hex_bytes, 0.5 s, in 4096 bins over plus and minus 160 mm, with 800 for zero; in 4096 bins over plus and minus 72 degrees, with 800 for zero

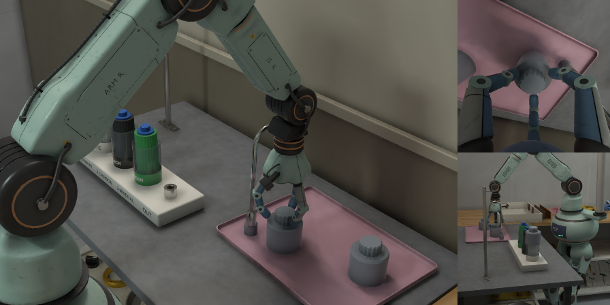R 120 743 1079, 0 100 -1, -49 1 87, 56, tips 0 -36 146, 32 18 147, -31 18 146. Base. Camera 1647, 0 49 87, 100 0 0

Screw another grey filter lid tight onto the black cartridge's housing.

800800800800800800B8880082E7FF7D47E97FF82C7E9800800800800
